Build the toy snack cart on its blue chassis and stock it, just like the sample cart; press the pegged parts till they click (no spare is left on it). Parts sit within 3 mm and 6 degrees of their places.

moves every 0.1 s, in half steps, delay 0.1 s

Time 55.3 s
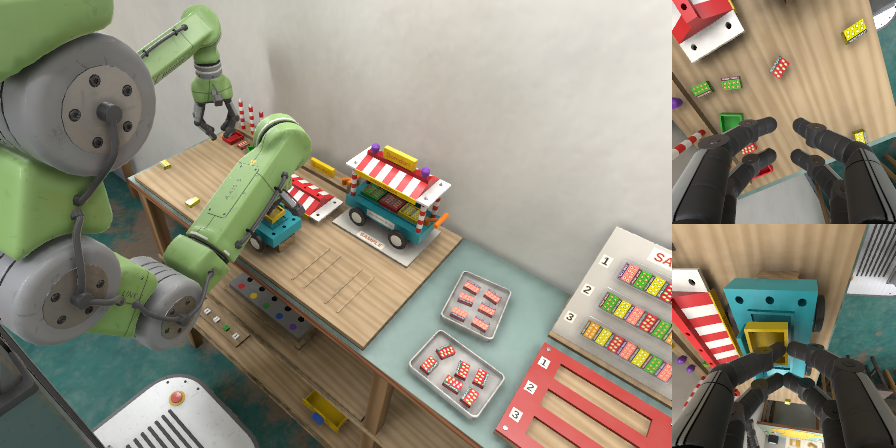C544 R467658426475588539435515425000t518495646i518510646m482505646r482493646e446621336 L432655493500600500407500463015t518516646i518485647m482485647r482515646e390600429

R500508498i503494498
R499504496i503494498r500508497
R498502492i503494498
R500500492i503494498
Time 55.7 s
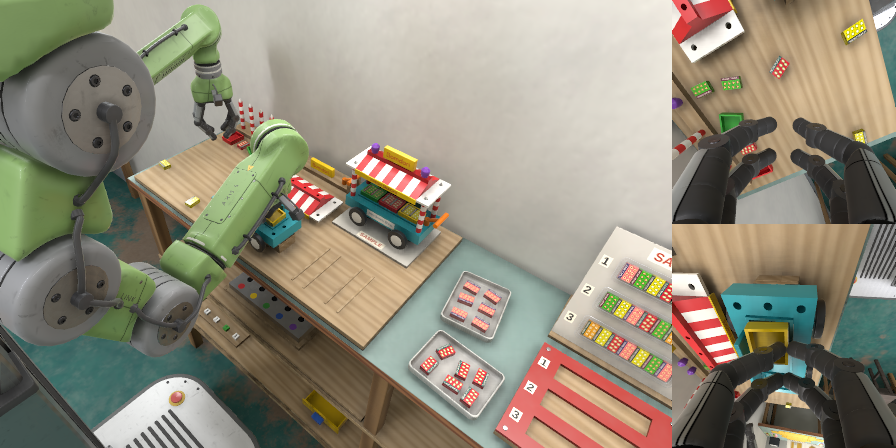C544 R467660425476588540435517425000t518495646i518511646m482505646r482493646e445622334 L432655493500600500407500463015t518516646i518485647m482485647r482515646e390600429

R501500494498500500500i503494498m500492497
R500500498490500500500i503494497
R499502502484500500500t500505497i503493497m500491496r500509496
R499504504479500499500t500506497i503492496m500489495r500511495
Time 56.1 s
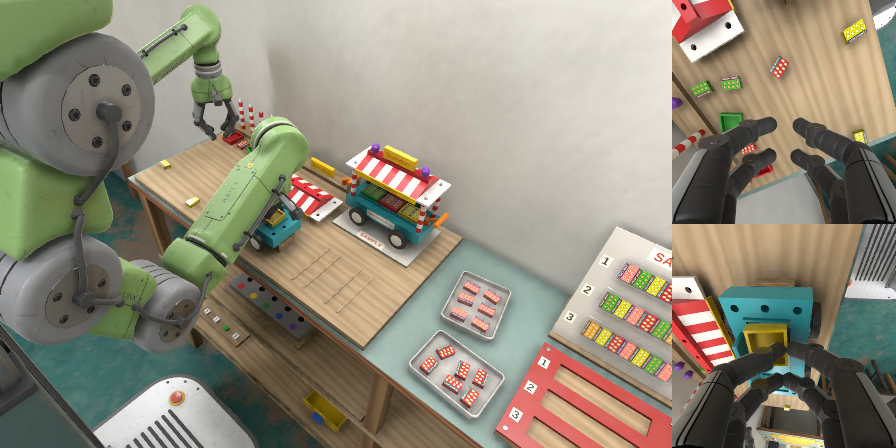C544 R467660425476589538435514425000t518495646i518510646m482505647r482493646e446622335 L432655493500600500407500463015t518516646i518485647m482485647r482515646e390600429

R501504506481500498500t500504498i503495498m500492497r500508497
R499504504485500499500i503495498
R499502502490500500500t500503499i502496499m500494498r500506498
Rt500501500i501498500m500498499r500502499
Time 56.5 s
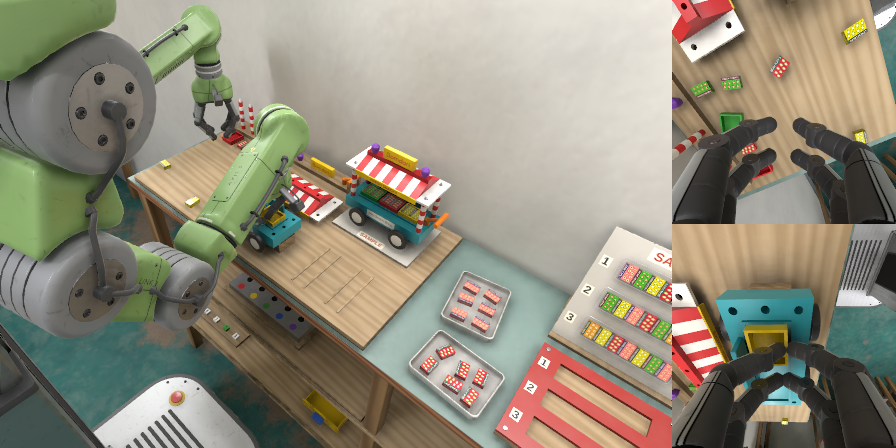C544 R467661426476594524435503424000t518495646i518510646m482504647r482493647e449621342 L432655493500600500407500463015t518516646i518485647m482485647r482515646e390600429

Rt500499500i500500499m500500499r500500499
R500500498t500499500i500501500m500501500r500499500
Rt500498500i500502500m500502500r500498500
Rt500497500i500502500m500503500r500498500
Rt500493500i500506500m500507500r500495500
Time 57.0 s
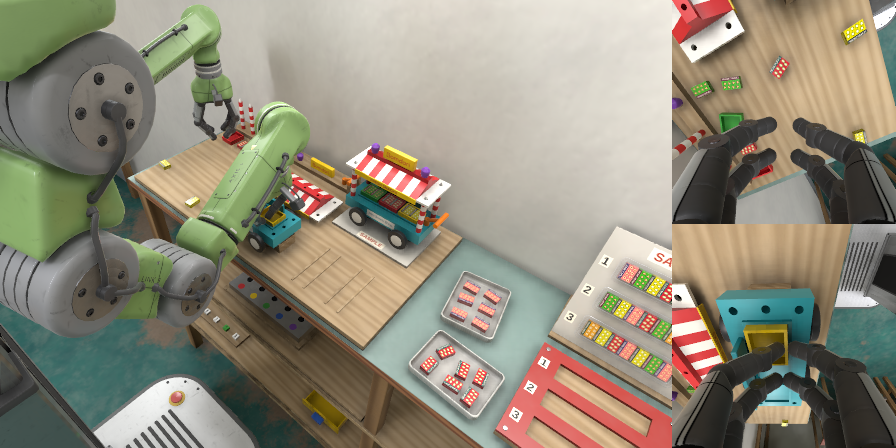C544 R467661426476594523435502424003t518493646i518512646m482506647r482490647e450620344 L432655493500600500407500463015t518516646i518485647m482485647r482515646e390600429

Rt500490500m500509500r500494500
Rt500490500i500503500
Rt500494501i500500501
Rt500500501
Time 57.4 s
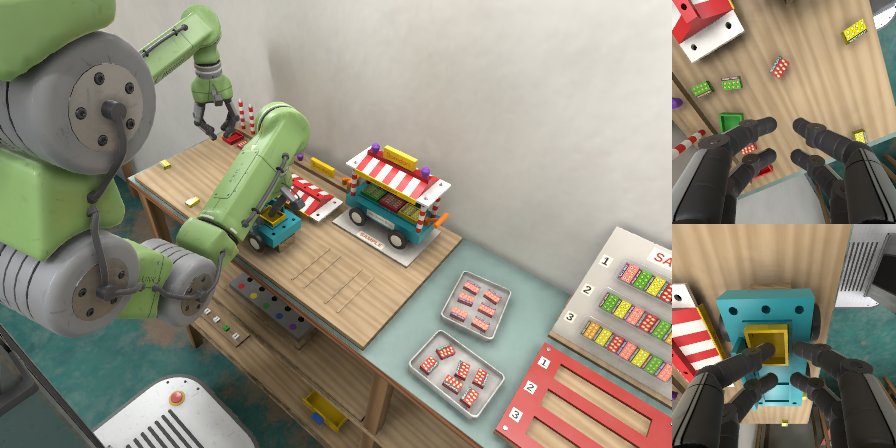C544 R467661426476594523435502424017t518484646i518517646m482514647r482486647e450620344 L432655493500600500407500463015t518516646i518485647m482485647r482515646e390600429

Ri500499500
hold
Rt501501500
Rt501501500
R500496498t501498500i500502500m500503500r500498500 L502498501502500500500
R500478498t500491500i500508500m500508500r500492500 L514498515511500504500
R505456495500500498500t500486500i500513500m500513500r500487500 L528500530523500509500
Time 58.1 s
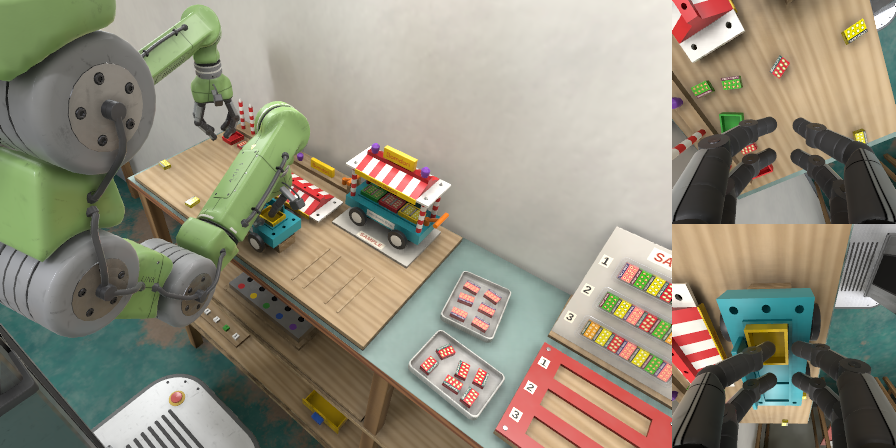C544 R467661426476594523435503424015t519484647i518516646m482516647r482484647e450620344 L432655493500600500407500463015t518516646i518485647m482485647r482515646e390600429

R525442484495500495500t500485500i500515500m500515500r500485500e510494518 L542512546532500513500e515504503
R548440470492500494500t500490500 L547528552536500514500
R567454461492500492500 L547542549539500515500
R579472452492500492500 L538550538537500516500
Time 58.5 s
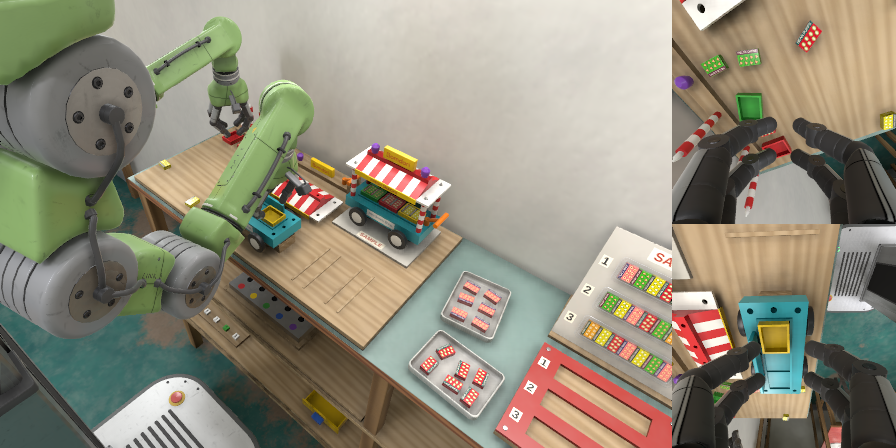C544 R472650423479596521435502424046t519468647i518530647m482530647r482470647e452618346 L440658503492598520407500463015t518516646i518485647m482485647r482515646e397602431

R584486449492500492500 L524550521531500511500
R584494447491500490500e514464497 L511542510524500507500e509534487
R584500447491502490500 L502524501515500505500
R584504447491502490500
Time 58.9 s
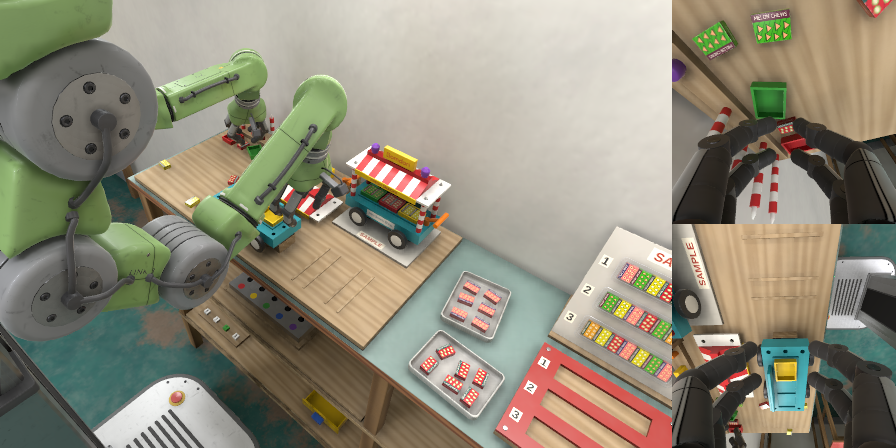C544 R490646412485598515435502424050t519467647i518533647m482533647r482468647e454611345 L446669509483590541407500463015t518516646i518485647m482485647r482515646e402607429

R586508449489500490500 L500500498
R584510449489500490500
R584514449491500490500
R585516451491500490500
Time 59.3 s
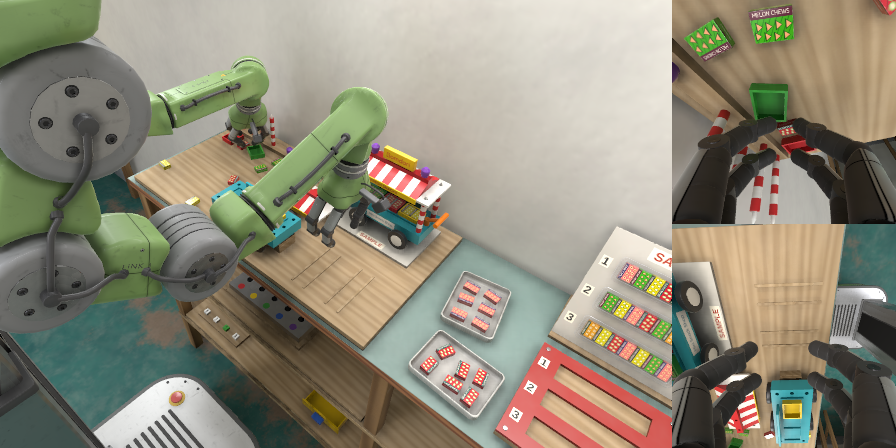C544 R506648401490599509435501424050t519467647i518533647m482533647r482467647e458607346 L446670510483588544407500463015t518516646i518485647m482485647r482515646e402609429

R581518452491500490500
R573520454493500489500
R559522463494500491500
R541520474494502493500
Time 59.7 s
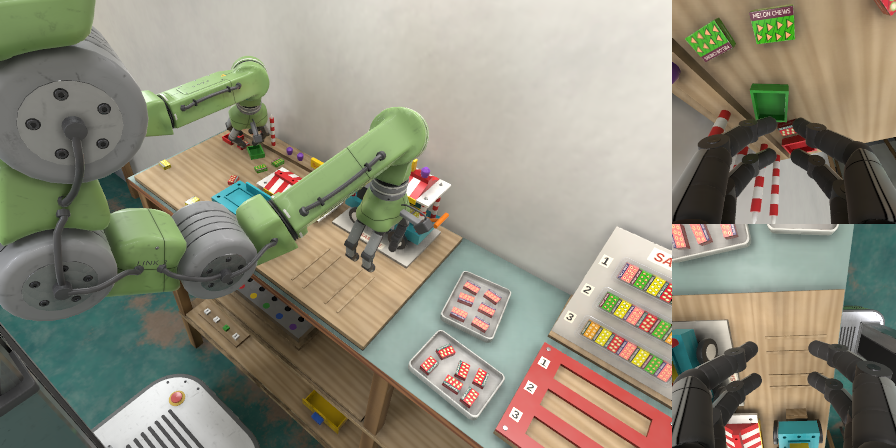C544 R524652391496600503435500424050t519467647i518533647m482533647r482467647e465607347 L446670510483588544407500463015t518516646i518485647m482485647r482515646e402609429

R521510487
R505502495499500496500
hold
hold
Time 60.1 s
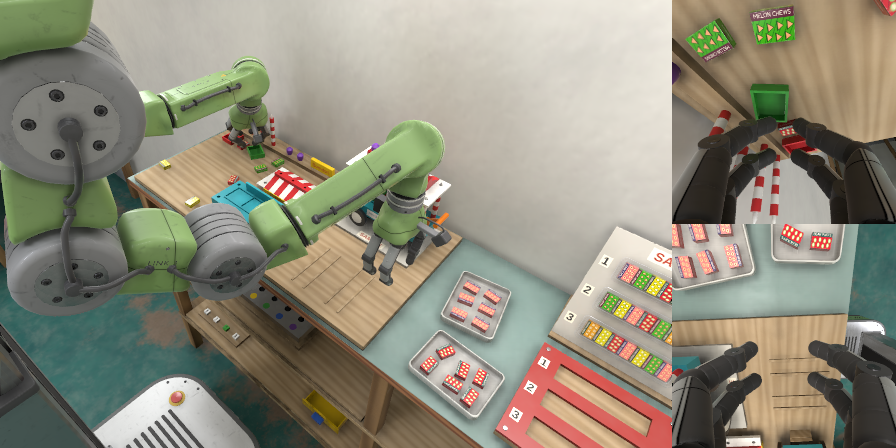C544 R532655386500600500435500424050t519467647i518533647m482533647r482467647e467608347 L446670510483588544407500463015t518516646i518485647m482485647r482515646e402609429

hold
hold
R498500500 L498500499
R496500501 L496500499
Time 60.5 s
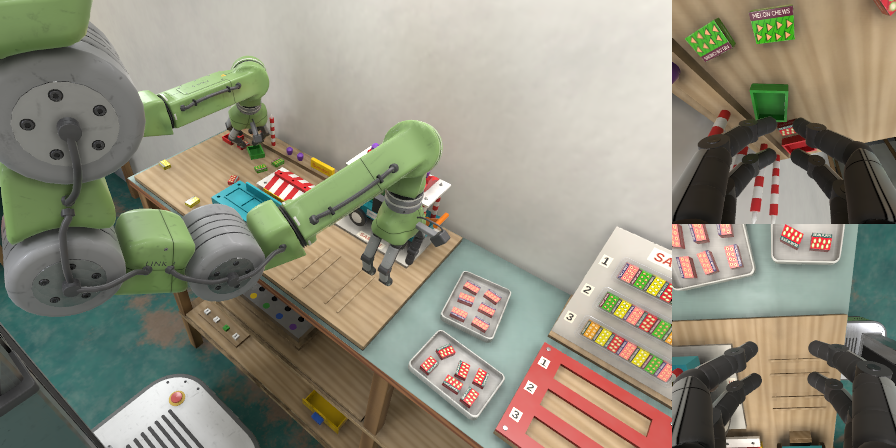C544 R532655386500600500435500424050t519467647i518533647m482533647r482467647e467608347 L446670510483588544407500463015t518516646i518485647m482485647r482515646e402609429

L496500501
hold
hold
hold
L500512498
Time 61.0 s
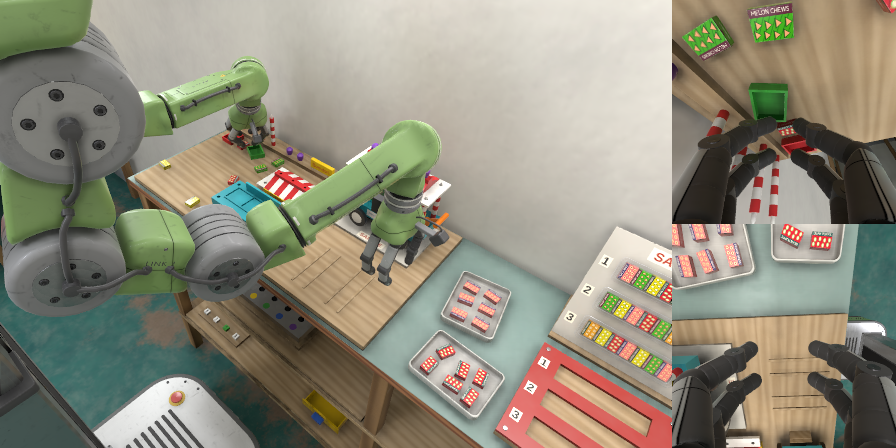C544 R532655386500600500435500424050t519467647i518533647m482533647r482467647e467609347 L446670510483588544407500463015t518516646i518485647m482485647r482515646e401609429

L497526497
L497530497
L498524499
L498514499
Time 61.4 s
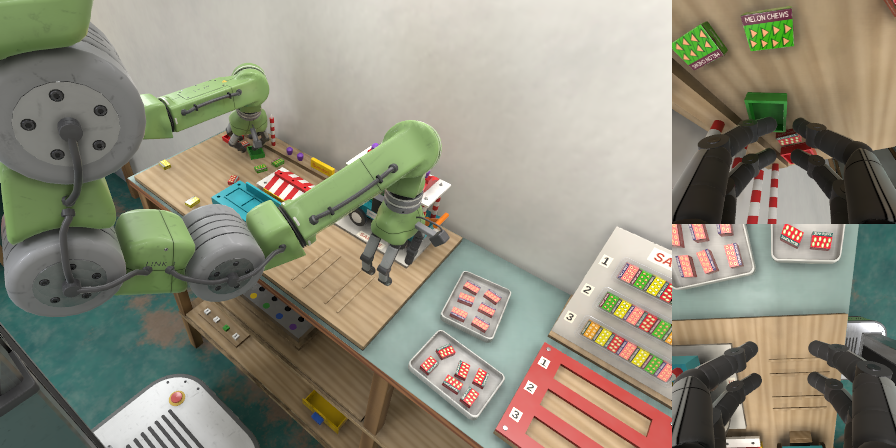C544 R532655386500600500435500424050t519467647i518533647m482533647r482467647e467609347 L446674510482588544407500463015t518516646i518485647m482485647r482515646e402610429

hold
hold
Lt500498500i500502500m500503500r500498500
Lt500496500i500504500m500505500r500495500
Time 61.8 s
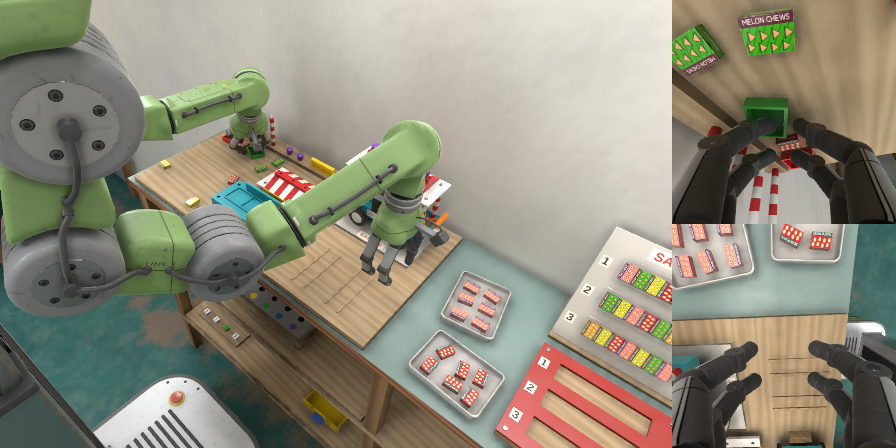C544 R532655386500600500435500424050t519467647i518533647m482533647r482467647e467609347 L446676510483588544407500463015t518516646i518485646m482485647r482515646e402610429

hold
Lt500496501i500503501m500505500r500495500
Lt500501500i500503501m500505500r500495500
Li500504501m500505500r500495500
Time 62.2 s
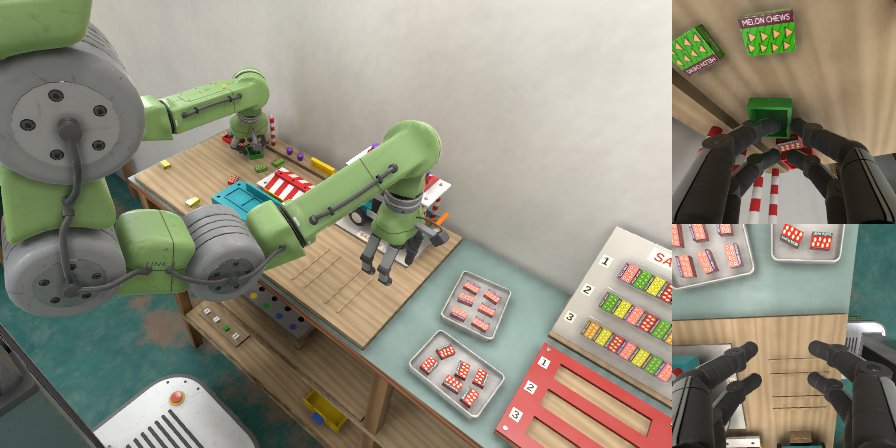C544 R532655386500600500435500424050t519467647i518533647m482533647r482467647e467609347 L446676510483588544407500463008t518513647i518489646m482490647r482510647e402610429

Li500504500m500505500r500495500
Li500504500r500496500
Lt500497499i500502499m500504498r500496498
Lt500492498i500507497m500510495r500490495
Lt500488496i500512494m500516492r500484492
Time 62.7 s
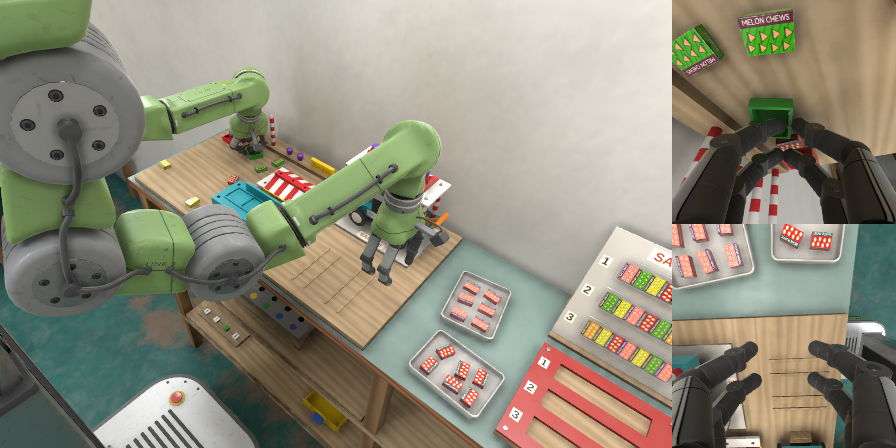C544 R532655386500600500435500424050t519467647i518533647m482533647r482467647e467609347 L446676510483588544407500463003t518514646i518495646m482493647r482507647e402610429

Lt500489496i500512494m500517492r500484492
Li500513494m500517492r500483492
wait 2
L488480482502496500500t500490496
L479460462501490498500
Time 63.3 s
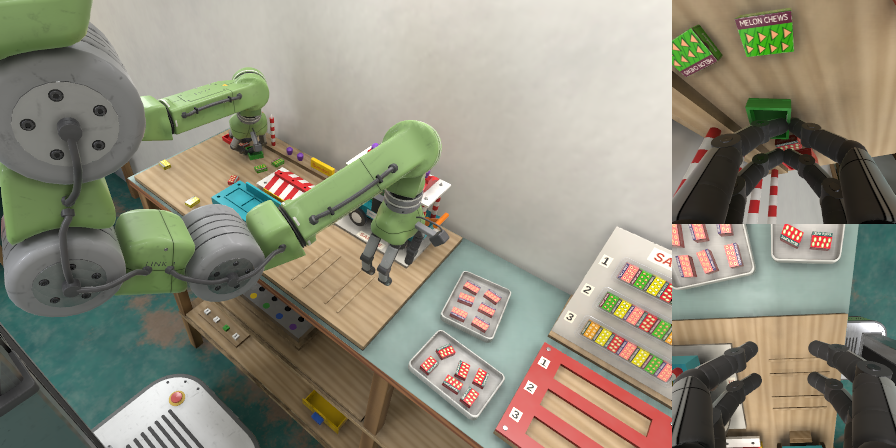C544 R532655386500600500435500424050t519467647i518533647m482533647r482467647e467609347 L446676510483588544407500463000t518511646i518497645m482495647r482505646e402610429

L473452437503486497500t500491496i500511494m500515492r500485492
L472452416506484499500i500513494m500517492r500484492
L475458403508482498500
L482464399508480498500
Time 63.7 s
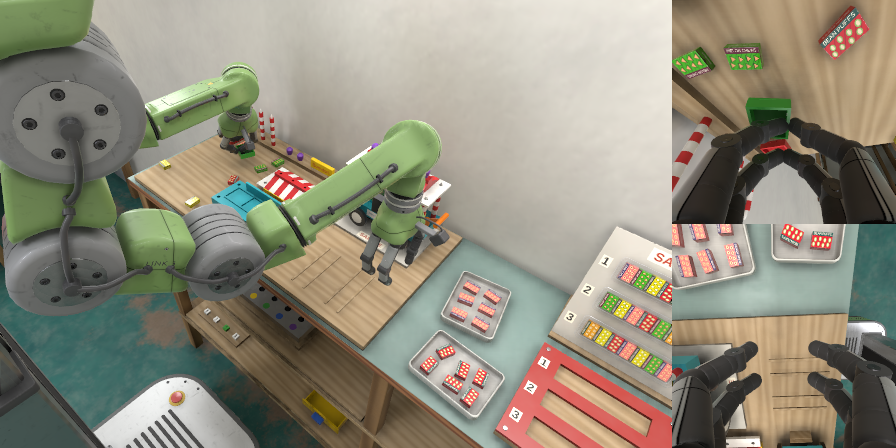C544 R532655386500600500435500424050t519467647i518533647m482533647r482467647e467609347 L441667497480587544411503455000t518511646i518496645m482495647r482505646e394612419

L488470398506480501500i500513493m500517491
L494472399506480501500
L498476398506478499500
L502478395506478499500
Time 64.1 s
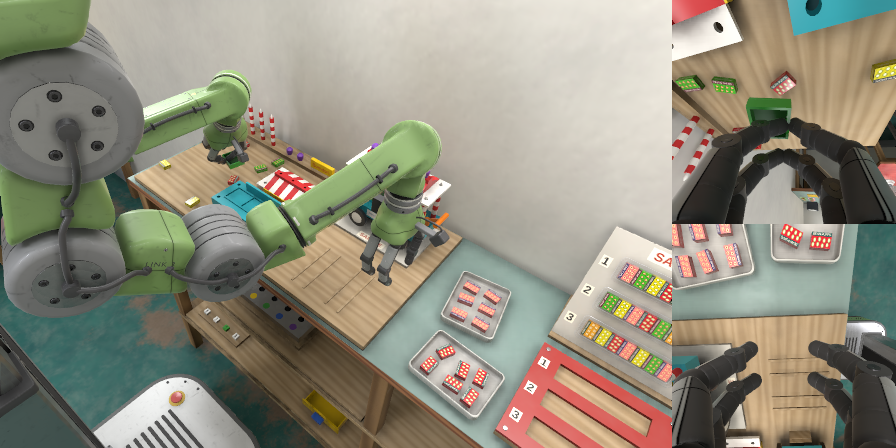C544 R532655386500600500435500424050t519467647i518533647m482533647r482467647e467609347 L438660475475585547418508443000t518511646i518497645m482495647r482505646e386611408

L506480394506480501500
L512484396506480501500
L526488401504480501500
L535492415504482501500
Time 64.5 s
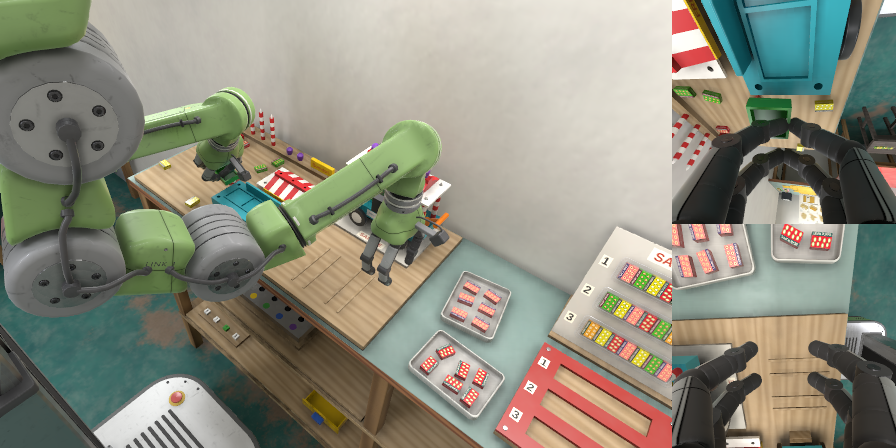C544 R532655386500600500435500424050t519467647i518533647m482533647r482467647e467609347 L439656453470583547427512432000t518511646i518497645m482495647r482505646e383607403

L540502453504486499500
L535512490502490500500
L521510503500494500500t500492496i500510495m500514493r500486493
Lt500493497i500509496m500513494r500488494
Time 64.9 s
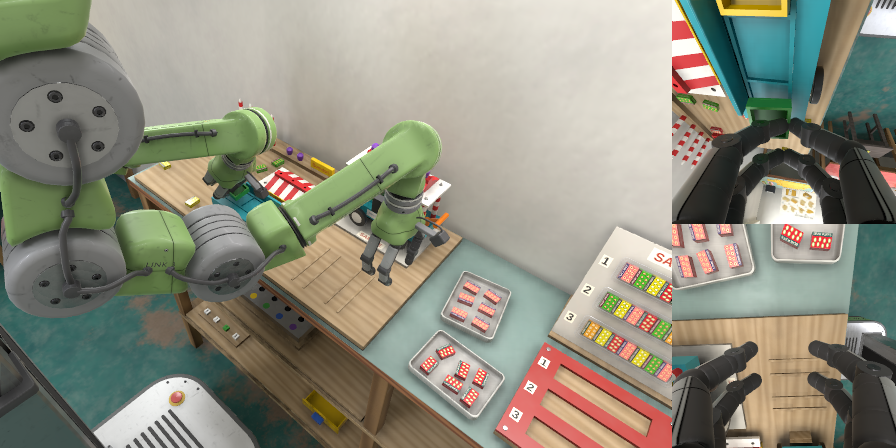C544 R532655386500600500435500424050t519467647i518533647m482533647r482467647e467609347 L446656442464581546435514426000t518511646i518497645m482495647r482505646e392603402

Lt500496499i500504499m500508497r500493497
hold
Li500504498
Lt500496498m500508496
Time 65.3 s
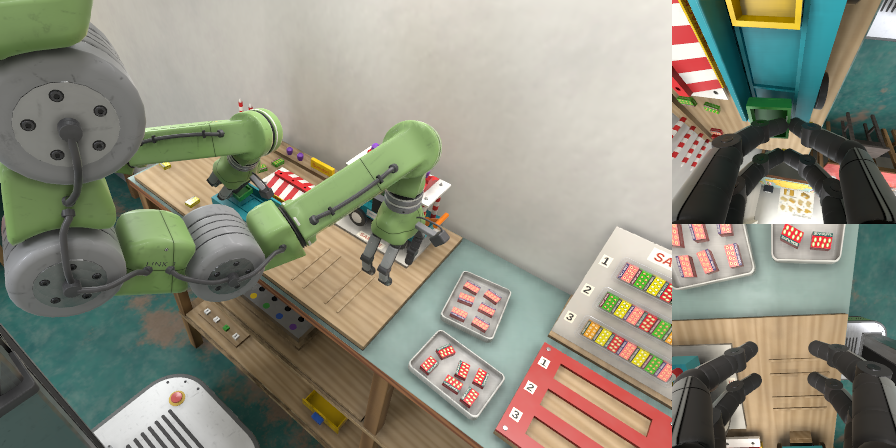C544 R532655386500600500435500424050t519467647i518533647m482533647r482467647e467609347 L447657442464581546435514425000t518511647i518496646m482494647r482506647e393603402

L500502500t500495498i500506497m500509496r500491496
L500506498500498498500
L498510499
L498510499
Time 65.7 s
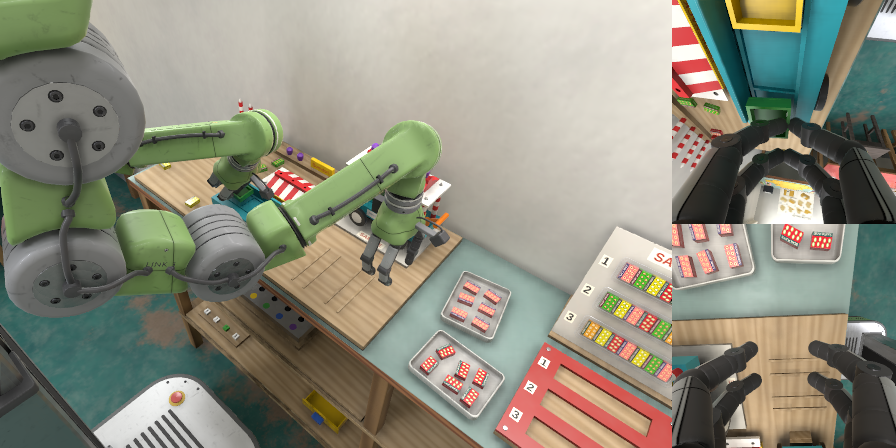C544 R532655386500600500435500424050t519467647i518533647m482533647r482467647e467609347 L448657442464581546435514425000t518511646i518496645m482494647r482506647e394603402

L497506497
L497502495
L499500494
L499500494
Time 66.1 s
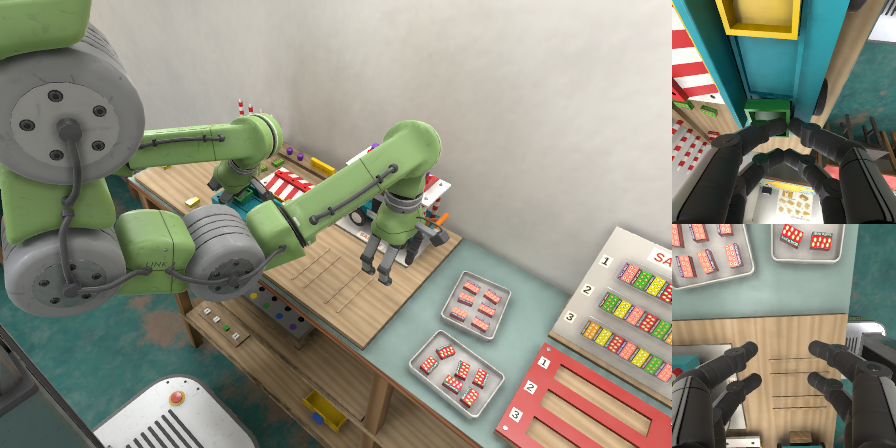C544 R532655386500600500435500424050t519467647i518533647m482533647r482467647e467609347 L447659441464582545436514424000t518511646i518496645m482494647r482506647e393604402

L500500498496500499500
L497502503487500499500
L498502507481500498500
L498504507479500499500
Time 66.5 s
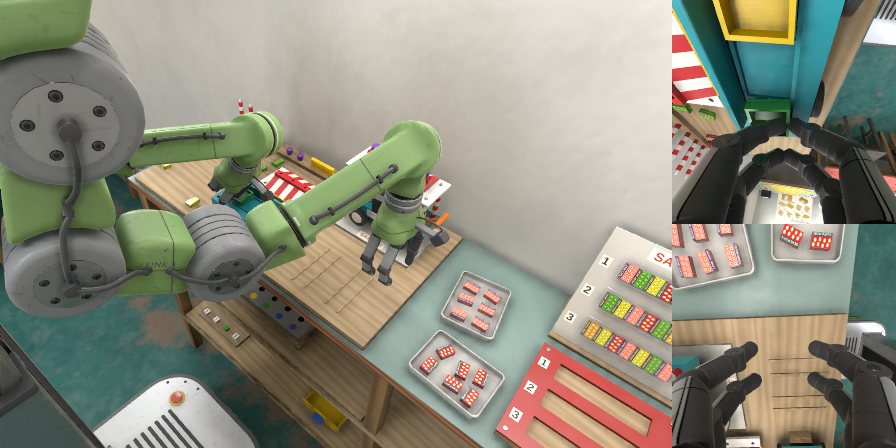C544 R532655386500600500435500424050t519467647i518533647m482533647r482467647e467609347 L448660441464584542436511424000t518511646i518496645m482494647r482506647e394603403

Re500498500 L498504507484500500500e507504511
L495504505487500499500i500507497m500510496r500490496
L495504505t500497499i500503499m500505498r500495498
L497502503498500500500t500499500i500500501m500501500r500499500
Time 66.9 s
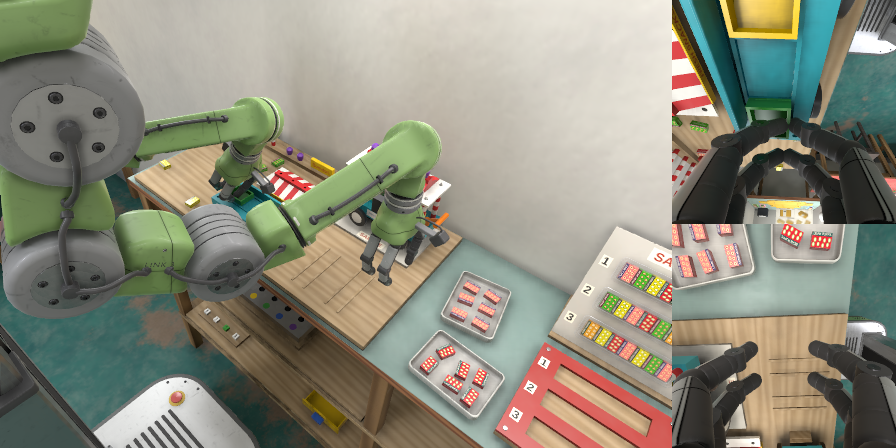C544 R532655386500600500435500424050t519467647i518533647m482533647r482467647e467608347 L448660442465588531436502423000t518511646i518496645m482494647r482506647e394603405

Lt500501500i500499500m500499500r500501500
Lt500502500i500498500m500498500r500502500
Lt500502500i500497500m500498500r500502500
Lt500503499i500496500m500497499r500503499
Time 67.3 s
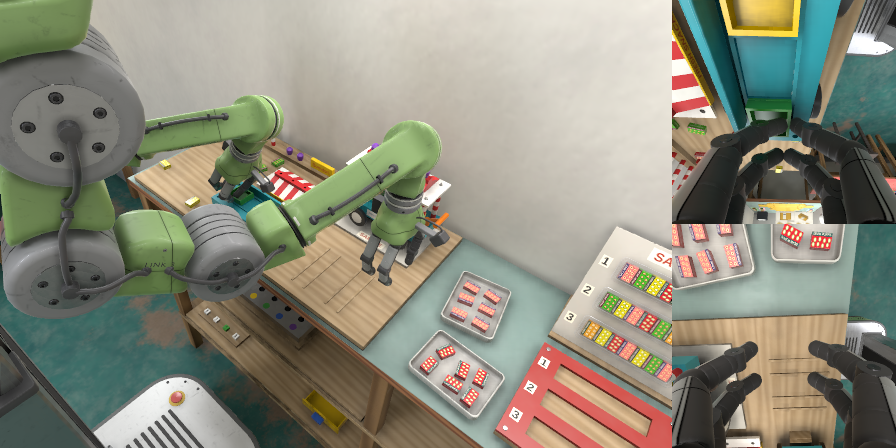C544 R532655386500600500435500424050t519467647i518533647m482533647r482467647e467608347 L448661442465589530436500423001t518513647i518496645m482493647r482508647e395603405

Lt500505499i500489501m500492499r500507499
Lt500503500i500487502r500507500
Lt500500501i500487502
Li500489502
